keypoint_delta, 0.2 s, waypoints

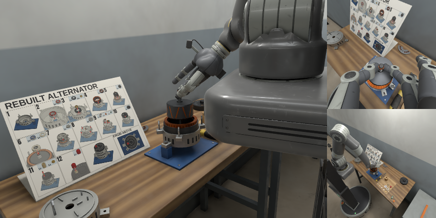R 46 219 837, -71 71 7, 10 0 99, 6, tips 0 -17 175, 30 100 175, 0 12 177, -30 95 176. Base. Camera 433, -2 31 95, 100 7 0

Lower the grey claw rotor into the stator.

R502509499502500505500500494t500531483i500500500m500455470r500500500
